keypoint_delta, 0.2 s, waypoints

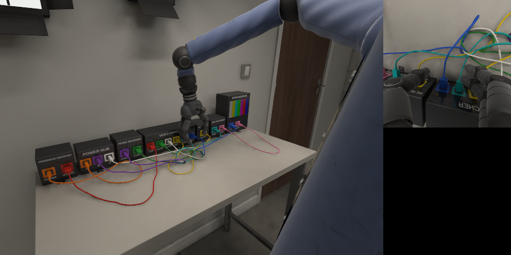R 21 353 912, 15 98 12, -79 19 -59, 75, tips 0 -51 177, 15 50 178, -15 43 179. Base. Camera 423, 0 33 95, 100 0 0

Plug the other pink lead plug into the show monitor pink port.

R502479492500499496504499505t500500500i500500500m500493500
